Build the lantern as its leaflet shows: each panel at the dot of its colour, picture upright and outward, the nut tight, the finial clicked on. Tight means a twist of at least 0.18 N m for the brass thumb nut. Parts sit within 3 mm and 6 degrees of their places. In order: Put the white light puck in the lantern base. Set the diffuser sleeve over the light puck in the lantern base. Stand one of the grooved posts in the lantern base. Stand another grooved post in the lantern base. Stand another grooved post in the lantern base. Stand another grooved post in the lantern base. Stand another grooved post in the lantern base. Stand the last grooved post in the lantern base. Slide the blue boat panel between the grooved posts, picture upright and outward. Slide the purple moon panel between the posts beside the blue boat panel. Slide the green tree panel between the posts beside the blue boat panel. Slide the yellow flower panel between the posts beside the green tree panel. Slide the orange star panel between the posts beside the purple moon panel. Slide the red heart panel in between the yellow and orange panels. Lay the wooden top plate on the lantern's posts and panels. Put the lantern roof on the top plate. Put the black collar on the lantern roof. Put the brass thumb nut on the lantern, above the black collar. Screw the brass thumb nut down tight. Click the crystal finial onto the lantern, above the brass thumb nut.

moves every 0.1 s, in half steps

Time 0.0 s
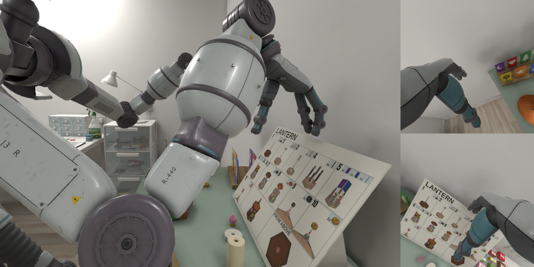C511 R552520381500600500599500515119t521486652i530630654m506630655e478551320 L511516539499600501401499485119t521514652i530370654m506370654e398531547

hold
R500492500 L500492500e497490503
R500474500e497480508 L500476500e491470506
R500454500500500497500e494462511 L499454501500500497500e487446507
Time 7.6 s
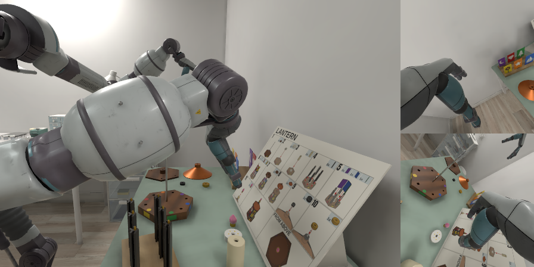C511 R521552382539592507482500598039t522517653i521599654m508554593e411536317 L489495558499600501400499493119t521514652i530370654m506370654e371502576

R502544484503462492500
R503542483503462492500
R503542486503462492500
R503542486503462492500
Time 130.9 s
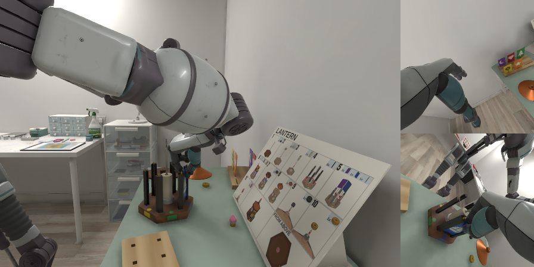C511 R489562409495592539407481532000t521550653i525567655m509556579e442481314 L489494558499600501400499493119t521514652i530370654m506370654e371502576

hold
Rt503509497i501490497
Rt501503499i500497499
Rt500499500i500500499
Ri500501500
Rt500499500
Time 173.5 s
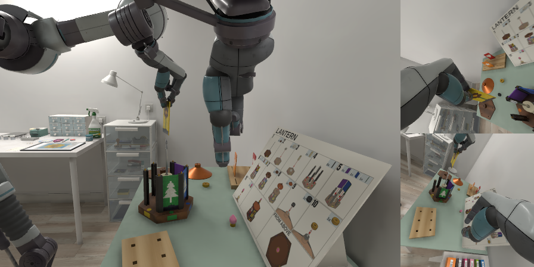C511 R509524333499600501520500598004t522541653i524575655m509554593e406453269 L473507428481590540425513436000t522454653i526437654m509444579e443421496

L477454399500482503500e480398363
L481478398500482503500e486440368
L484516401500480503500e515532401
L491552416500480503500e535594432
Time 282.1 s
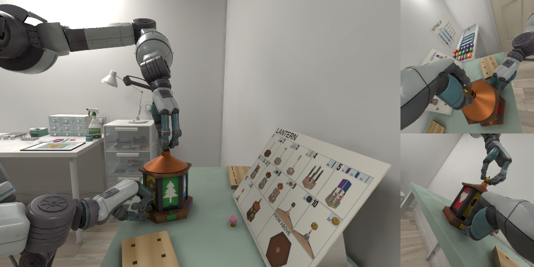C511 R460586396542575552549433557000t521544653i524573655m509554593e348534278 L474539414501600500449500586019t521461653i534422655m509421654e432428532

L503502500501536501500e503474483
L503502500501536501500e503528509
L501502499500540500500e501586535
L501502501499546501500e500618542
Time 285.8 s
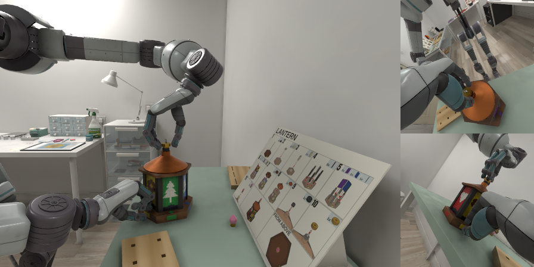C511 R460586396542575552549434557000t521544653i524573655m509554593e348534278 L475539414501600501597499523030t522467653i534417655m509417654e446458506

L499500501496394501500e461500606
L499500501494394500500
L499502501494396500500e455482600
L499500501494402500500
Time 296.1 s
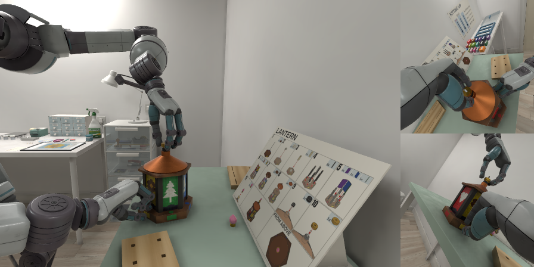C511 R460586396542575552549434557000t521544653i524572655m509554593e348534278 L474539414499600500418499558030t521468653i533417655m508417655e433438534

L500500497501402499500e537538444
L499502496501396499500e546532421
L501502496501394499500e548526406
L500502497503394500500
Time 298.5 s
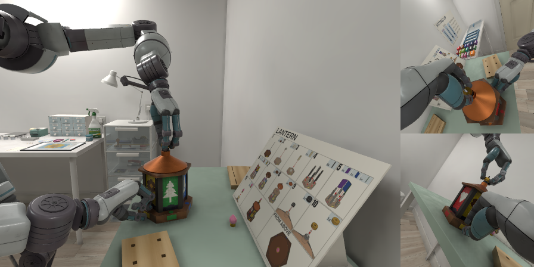C511 R461586396542575552549433557000t521544653i524573654m509554593e348534278 L474539414501600501443500582019t521461653i534422655m509422654e432431533

L500502500499538501500
L500502500499536501500
L501502501499534501500
L501500499501534501500t503486496e503536514
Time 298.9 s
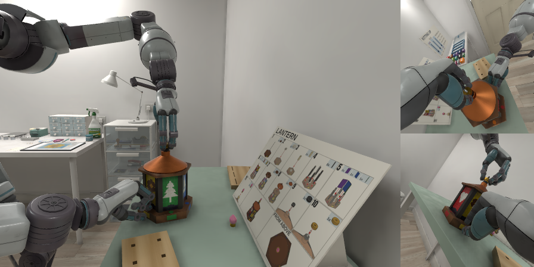C511 R460586396542575552549433557000t521544653i524573655m509554593e348534278 L474539414501600500465500594019t521462653i534423655m509423654e432423529

L500500500501540501500t503485496e501600544
L501502501501548501500t503486496i499509497m500506497e501626547
L501500501499552501500t503484496m500507497
L500500500499554501500i498510497
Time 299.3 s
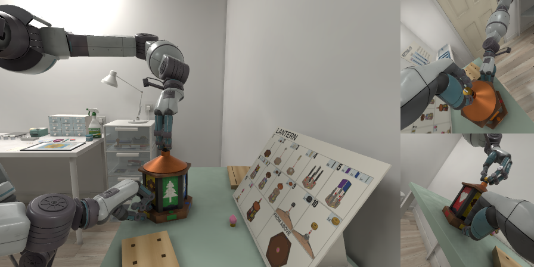C511 R460586396542575552549434557000t521544653i524572655m509554593e348534277 L474539414500600500499500600019t521462653i534423655m509423654e433444536

L500500500500562500500e513566485
L501502501503576500500
L501502501503588500500e533548439
Ri500496498 L501502501501596501500
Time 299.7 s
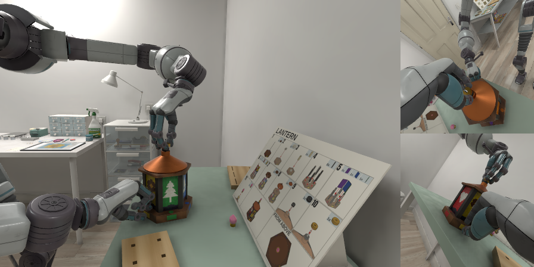C511 R460586396542575552549434557000t521544653i524572655m509554593e348534278 L474539414501600500546500589019t521462653i534423655m509423654e437457530

Ri501496498 L503500500503602500500e543522407
L503502500503604500500e545506397
L501500499504606499500
L501500501504606499500e535480393
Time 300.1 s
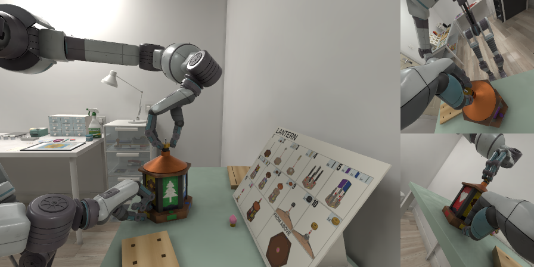C511 R461586396542575552549434557000t521544653i524573655m509554593e348534278 L475539414500600498597501524019t521463653i534423655m509423654e444461511

L501500501506604500500e529466398
Ri500495499 L501500501506604497500e522466408
L501500501506590497500
L501498501504550499500
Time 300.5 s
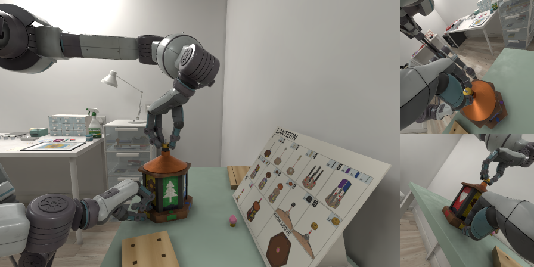C511 R460586396542575552549433557000t521544653i524573655m509554593e348534278 L475539414499600499591500458019t522463653i534423655m509423654e449456493

hold
L503500503t502485496i499509497m500505498
L503500503501500499500t502484495
Lt503483495m499506498
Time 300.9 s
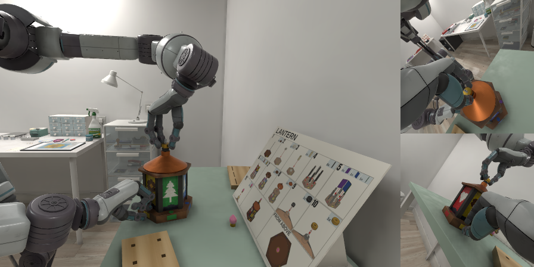C511 R460586396542575552549434557000t521544653i524573655m509554593e348534278 L475539414499600500590501456019t521463653i534423655m509423654e449456491

hold
Lt502490498i499505499m500504499
Lt500498500i500501500m501501500
Lt500501500i500499500m501500500
Lm500499500
Ri500495499 Lt500500499i500499500
Lt500501500i500499500m500499500
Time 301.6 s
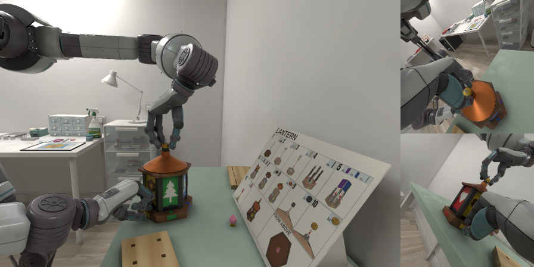C511 R460586396542575552549434557000t521544653i524573655m509554593e348534278 L475539414499600500590501456023t521465653i534422655m509422655e449456491

Lt500504500i500496500m500496499
Lt501504500m500495499
Lt501502500m500495499
Li500498500m500498500
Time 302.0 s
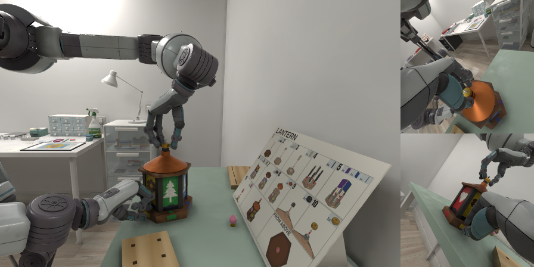C511 R460586396542575552549434557000t521544653i524572655m509554593e348534278 L475539414500600500590500456031t522469653i534418655m509417654e449456492

L500500500500484500500t500499500m500500501
L500502500500446500500e494506534
L500502503499412499500
L500502503499396499500i499500500e481512583
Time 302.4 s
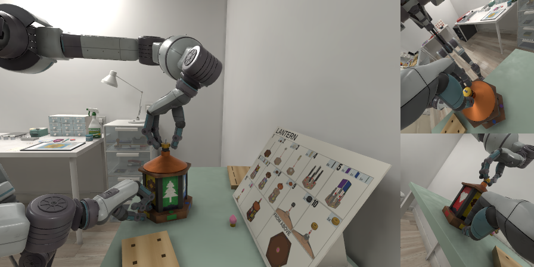C511 R460586396542575552549433557000t521544653i524573655m509554593e348534278 L475539414501600501599499489031t522468653i534417655m509416655e448457498

Ri501494499 L500500503497394500500e475508595
L500498500496394501500e469502600
L500500500496394501500e462498604
L500500500494394500500e457488604
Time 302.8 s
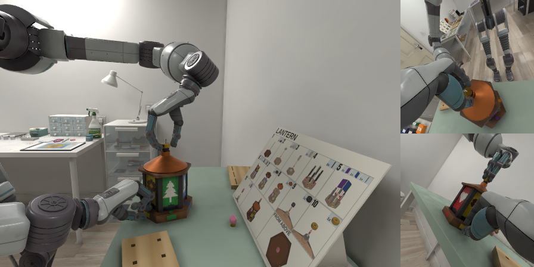C511 R460586396542575552549433557000t521544653i524572656m509554593e348534278 L475539414501600502579498561031t522468653i533417655m509416655e442457517

L499500501494396500500
L499500501494402500500e457462582
Ri500496498 L497498500494408500500
L499496499496424499500e473432538
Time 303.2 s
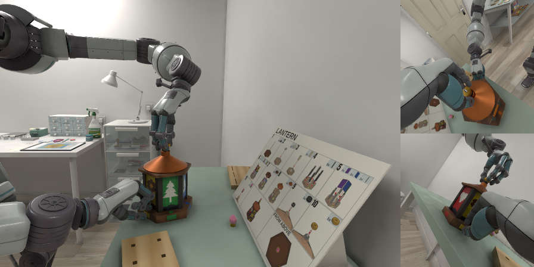C511 R461586396542575552549433557000t521544653i524571655m509554593e348534278 L474539415500600502520499598031t522468653i533417655m509416655e435448533

L499500499496440499500
L501500499497450497500e490418496
L501500499499452499500
L499498499499456499500
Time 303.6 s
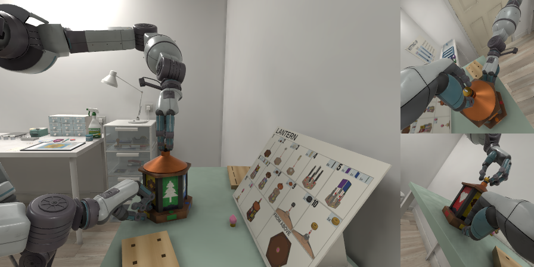C511 R461586396542575552549433557000t521544653i524572655m509554593e348534278 L474539415500600501479499598031t522468653i533417655m509417655e432432532

L497500500499462499500e499412456
L497500500499466499500e497452477
L497502500500468500500e497504508
L500500500500468500500
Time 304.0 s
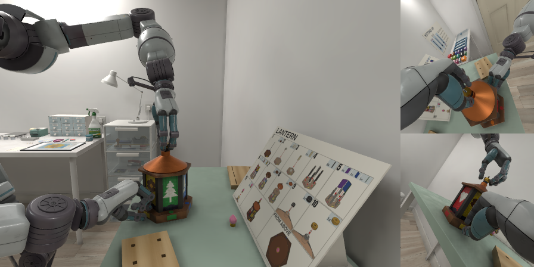C511 R460586396542575552549433557000t521544653i524573655m509554593e348534278 L473539414500600500455500589031t522468653i533417655m509417655e432421528

L504502501500466500500
L501500499500458500500
L500500497500442500500
L500500497499430499500e510564507
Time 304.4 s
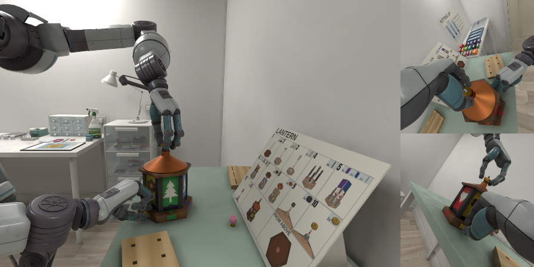C511 R460586396542575552549434557000t521544653i524573655m509554593e348534278 L474539414499600500429499570031t522468653i533417655m509417655e432433534

L501500499500416497500
L501500499501404499500e533540451
L500502497501396499500e543530424
L499500496501394499500e548524406
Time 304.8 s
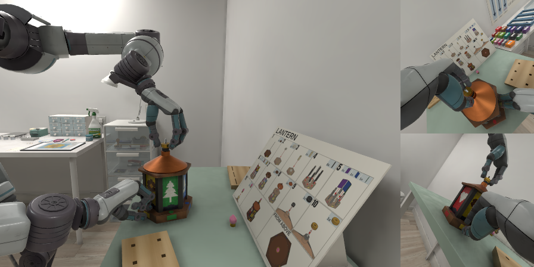C511 R461586396542575551549434557000t521544653i524572655m509554593e348534278 L474538414500600499401500511030t522468653i533417655m509417655e438442526

L497504497503396500500
L500502497504396501500e543534399
Ri501494499 L499504499504426501500
L497502497506466500500
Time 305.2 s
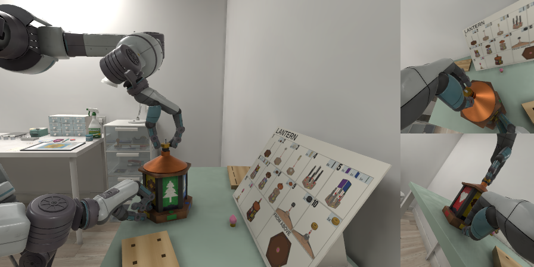C511 R460586396542575552549433557000t521544653i524573655m509554593e348534278 L474539414500600498416499446030t522468653i533417655m509417655e445449509

hold
Lt500499500i500502500m500501500
Lt500496500i500506500m500505500
Lt500495500i500507500m500505500
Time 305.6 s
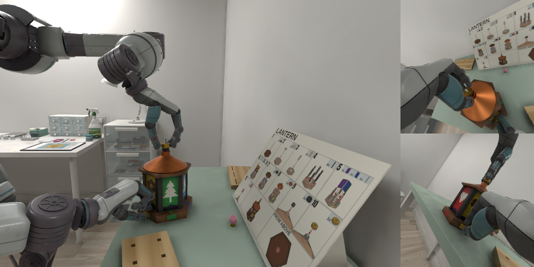C511 R460586396542575552549434557000t521544653i524572655m509554593e348534278 L474539414501600500418501443029t522467653i533418655m509417655e446450507

Lt500495500i500502500m500506500
L500502500t500496500m500506500
Ri500495499 Lt500499500i500505499m500501500
Lt500493498i499509498m500503498
Lt501487496i499511497m499506496
Lt501484495i498511496m499508496
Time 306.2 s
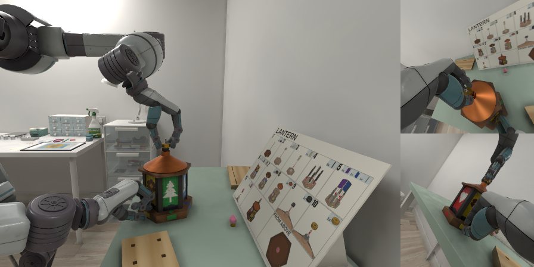C511 R460586396542575552549433557000t521544653i524572655m509554593e348534278 L474539414500600500418501443020t522463653i534422655m509423655e446449507

L500502500499530501500
L500502500500572500500t501484496i498511497e477472562
Ri500496498 L499500501500598500500
Ri501496498 L499500501500606500500m500507498e457468596
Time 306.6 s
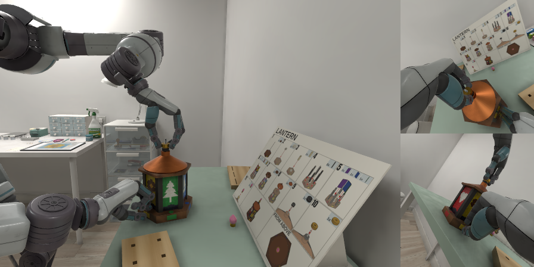C511 R460586396542575552549433557000t521544653i524572655m509554593e348534278 L474539414500600501402500481019t521462653i534422655m508423654e442445517

L500502500499606501500e452472594
L500502500499606501500e454468582
L499502501499598501500
Ri500496499 L499502501496586501500e471458537
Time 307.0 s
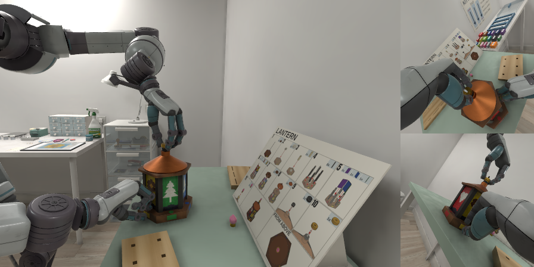C511 R461586396542575552549434557000t521544653i524573655m509554593e348534278 L474539414500600502415499553019t521462653i534422655m508423655e434438532

L499502501497578503500
L499502501497562503500
L499502499499544501500
L497502500499534501500
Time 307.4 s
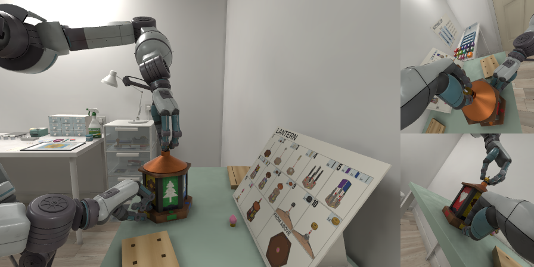C511 R460586396542575552549433557000t521544653i524573655m509554593e348534278 L474539414501600501447500585019t520462653i534423655m508423655e432426531

L499502501499534501500e503446463
L500502500499534501500t504484496m500508497e503478483
L501502499500532500500e503538517
L500502500501538501500e501600550
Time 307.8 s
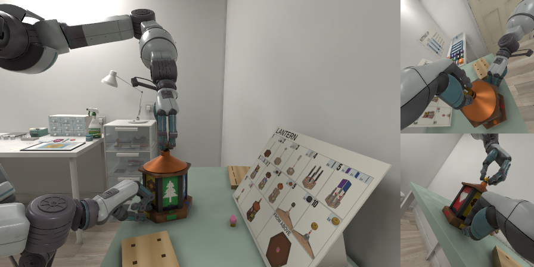C511 R460586396542575552549433557000t521544653i524573655m509554593e348534278 L474539414501600500468500595019t521463654i534423655m509424654e432424529

L500502503501546501500
Ri500494499 L500502503500550503500
L500502500499552501500
L500502500500562500500e511578492
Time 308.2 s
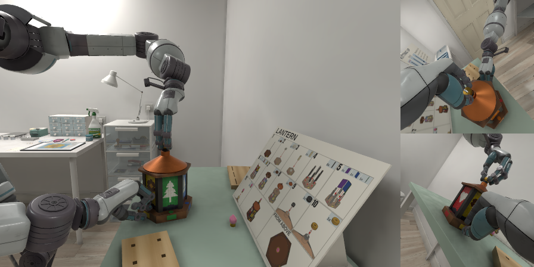C511 R460586396542575552549434557000t521544653i524572655m509554593e348534278 L474539414501600500503500600019t521462654i534423655m509423654e433445535

L500502500501576501500
L500502500501586501500e533556445
Ri500496499 L501504501501596501500
L501502501503602500500e545524408
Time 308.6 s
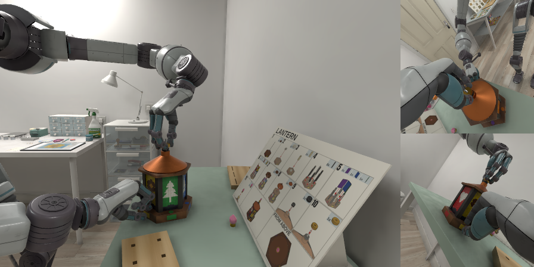C511 R460586396542575552549434557000t521544653i524572655m509554593e348534278 L474539414501600499559501580019t521462653i534423655m509423655e438458526

L501502501504604501500
L501502501506606500500e541498393
L501502501506606500500
Ri500496498 L501502501504606499500e528484400
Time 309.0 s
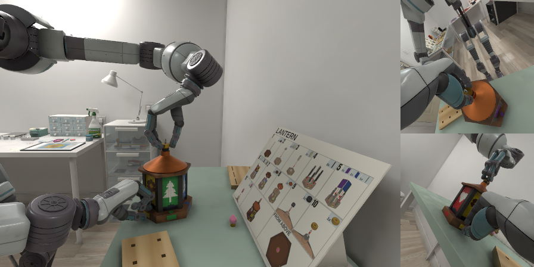C511 R460586396542575552549433557000t521544653i524572655m509554593e348534278 L475539414500600498599500517019t521462654i534423655m509423654e446460506

L501502501504604499500
L501500501506592497500e515476429
L501502501506554497500
L503500503504518499500
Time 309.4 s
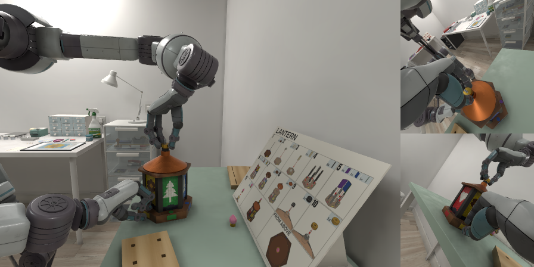C511 R460586396542575552549433557000t521544653i524573655m509554593e348534278 L474539414500600499590500457019t522463654i534423655m509424654e449457493

hold
hold
Lt502488497i499506498m500504498
Lt501497500i500501500m500501500
Lt500501500i500499500m500499500
